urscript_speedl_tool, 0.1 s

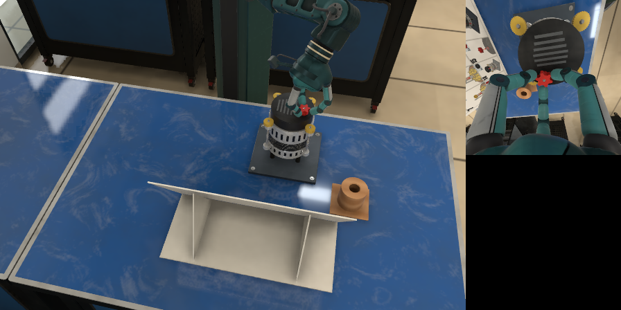R 173 768 770, 0 100 0, 78 0 63, 28, tips 0 -22 151, 20 12 152, -18 10 151. Base. Camera 981, -1 78 63, 100 1 0

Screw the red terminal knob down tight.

speedl(in_tool([0.000, 0.000, 0.000, 0.01, 0.02, -2.00]), a=5)
rq_move(209)
set_thumb([0.000, 0.000, 0.000])
set_index([0.000, 0.000, 0.000])
set_middle([0.000, 0.000, 0.000])
set_base([0.000, 0.000, 0.00])
